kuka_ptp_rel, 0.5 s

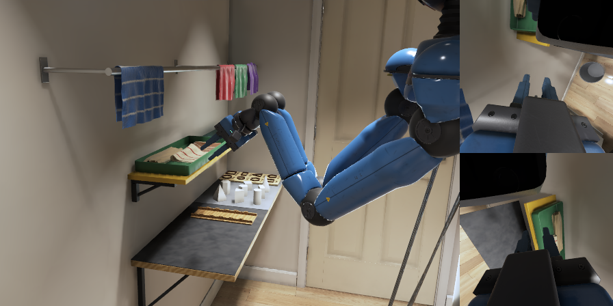R joints 2 33 124 5 -106 -89, 638 -217 1198, 77 5 -64, 64 -2 77, 28. L joints -37 43 101 -23 -98 -69, 641 -100 1198, 76 -9 -65, -65 1 -76, 28. Torso joints 686. Base. Camera 287 1068 1468, 23 -95 -22, -97 -24 2

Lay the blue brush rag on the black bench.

R: PTP_REL {A1 -0.03, A2 -0.54, A3 0.04, A4 -0.02, A5 0.51, A6 -0.02}
L: PTP_REL {A1 0.01, A2 -0.42, A3 0.07, A4 0.01, A5 0.33, A6 0.12}
SET_torso({t1 23.3})
